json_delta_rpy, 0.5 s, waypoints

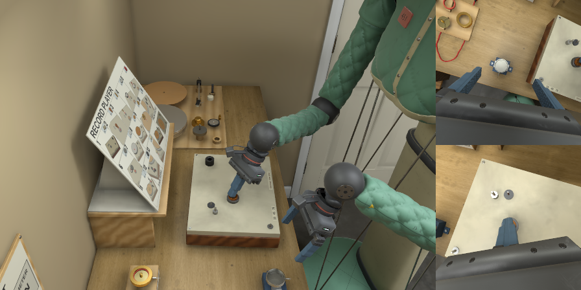R 623 88 927, 44 20 -88, 41 -91 0, 0. L 514 341 1009, 42 0 -91, 0 -100 0, 110. Base. Camera 819 925 1790, -13 -77 -62, -99 14 4

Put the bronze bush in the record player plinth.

{"right": {"position": {"x": 2.0, "y": -0.3, "z": 8.0}, "rotation": {"roll": -1.0, "pitch": 1.2, "yaw": -0.5}}, "left": {"position": {"x": 2.3, "y": 1.7, "z": 0.0}, "rotation": {"roll": 0.2, "pitch": 0.0, "yaw": 0.0}}}
